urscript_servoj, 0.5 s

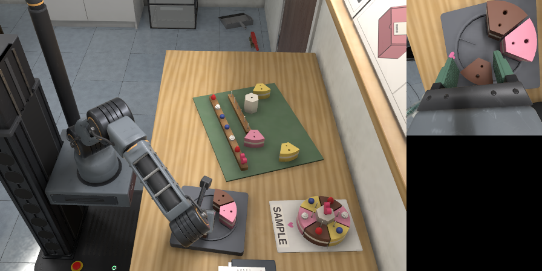R joints 49 36 75 -152 -98 -136, 429 -285 66, 6 64 -76, 99 -10 -1, 67. Torso joints 283. Base. Camera 467 -886 1002, -3 70 -72, 100 4 0
servoj([0.8497, 0.6324, 1.3108, -2.6462, -1.7063, -2.3775])
rq_move(72)
set_torso([0.283])
set_base([0.000, 0.000, 0.0000])

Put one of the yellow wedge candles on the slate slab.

servoj([0.8206, 0.5823, 1.2895, -2.6354, -1.7220, -2.2900])
set_base([0.000, 0.000, 0.0005])
